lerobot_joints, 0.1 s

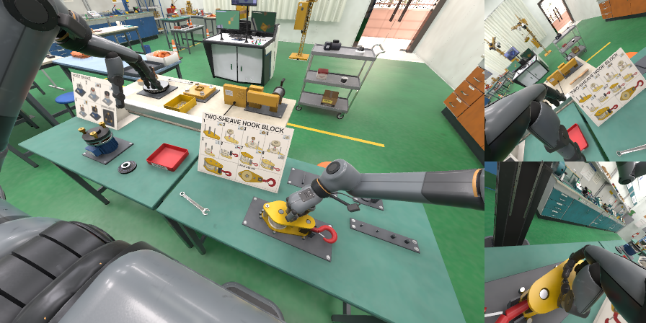R joints 95 47 -127 93 -19 45 63, 432 -45 871, -1 -1 -100, -60 80 0, 1, tips 17 32 107, 25 56 109, 6 44 67, -13 40 59. L joints -16 79 59 124 91 -97 22, 404 452 1247, 0 0 -100, -100 0 0, 96, tips 17 13 122, 29 -106 123, 6 -107 125, -18 -107 121. Torso joints 682. Base. Camera 123 32 1437, 63 27 -73, 40 -92 0
{"right_j1.pos": 94.9, "right_j2.pos": 46.8, "right_j3.pos": -127.5, "right_j4.pos": 93.4, "right_j5.pos": -19.1, "right_j6.pos": 44.8, "right_j7.pos": 63.5, "right_grip.pos": 2, "right_thumb_x.pos": 17.2, "right_thumb_y.pos": 32.0, "right_thumb_z.pos": 107.2, "right_index_x.pos": 24.8, "right_index_y.pos": 56.2, "right_index_z.pos": 109.2, "right_middle_x.pos": 5.6, "right_middle_y.pos": 43.8, "right_middle_z.pos": 67.1, "right_ring_x.pos": -13.2, "right_ring_y.pos": 40.1, "right_ring_z.pos": 59.3, "left_j1.pos": -16.1, "left_j2.pos": 79.3, "left_j3.pos": 58.6, "left_j4.pos": 124.2, "left_j5.pos": 91.0, "left_j6.pos": -97.1, "left_j7.pos": 22.2, "left_grip.pos": 100, "left_thumb_x.pos": 16.9, "left_thumb_y.pos": 12.7, "left_thumb_z.pos": 121.9, "left_index_x.pos": 29.1, "left_index_y.pos": -106.0, "left_index_z.pos": 123.5, "left_middle_x.pos": 5.6, "left_middle_y.pos": -106.9, "left_middle_z.pos": 124.6, "left_ring_x.pos": -18.0, "left_ring_y.pos": -107.0, "left_ring_z.pos": 121.0, "t1.pos": 682.2, "forward.pos": 0.0, "left.pos": 0.0, "turn_left.pos": 0.0}

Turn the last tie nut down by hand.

{"right_j1.pos": 94.7, "right_j2.pos": 55.1, "right_j3.pos": -129.4, "right_j4.pos": 105.4, "right_j5.pos": -15.1, "right_j6.pos": 22.4, "right_j7.pos": 79.5, "right_grip.pos": 0, "right_thumb_x.pos": 18.3, "right_thumb_y.pos": 37.5, "right_thumb_z.pos": 105.8, "right_index_x.pos": 24.8, "right_index_y.pos": 49.1, "right_index_z.pos": 105.7, "right_middle_x.pos": 5.6, "right_middle_y.pos": 43.8, "right_middle_z.pos": 64.1, "right_ring_x.pos": -13.2, "right_ring_y.pos": 41.1, "right_ring_z.pos": 57.1, "left_j1.pos": -16.1, "left_j2.pos": 79.4, "left_j3.pos": 58.5, "left_j4.pos": 124.0, "left_j5.pos": 90.9, "left_j6.pos": -97.0, "left_j7.pos": 22.2, "left_grip.pos": 100, "left_thumb_x.pos": 16.9, "left_thumb_y.pos": 12.7, "left_thumb_z.pos": 121.9, "left_index_x.pos": 29.1, "left_index_y.pos": -106.0, "left_index_z.pos": 123.5, "left_middle_x.pos": 5.6, "left_middle_y.pos": -106.9, "left_middle_z.pos": 124.6, "left_ring_x.pos": -18.0, "left_ring_y.pos": -107.0, "left_ring_z.pos": 121.0, "t1.pos": 682.2, "forward.pos": 0.0, "left.pos": 0.0, "turn_left.pos": 0.0}
